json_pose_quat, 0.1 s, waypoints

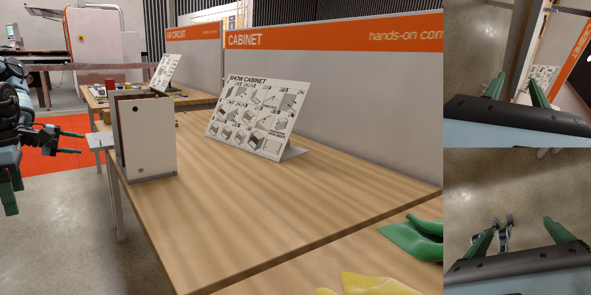R 332 -281 832, 0 0 -100, 0 -100 0, 106. L 481 228 777, 95 1 -30, 30 2 95, 51. Base. Camera 460 -969 1139, 45 83 -33, 88 -48 1
{"right": {"position": [0.332, -0.281, 0.832], "rotation": [0.002, 1.000, 0.001, -0.002], "gripper": 0.106}, "left": {"position": [0.481, 0.228, 0.777], "rotation": [0.419, 0.563, 0.578, 0.417], "gripper": 0.051}, "base": [0.000, 0.000, 0.000]}

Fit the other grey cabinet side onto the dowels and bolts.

{"right": {"position": [0.333, -0.280, 0.832], "rotation": [0.002, 1.000, -0.006, -0.003]}, "left": {"position": [0.480, 0.227, 0.776], "rotation": [0.417, 0.566, 0.576, 0.417]}}
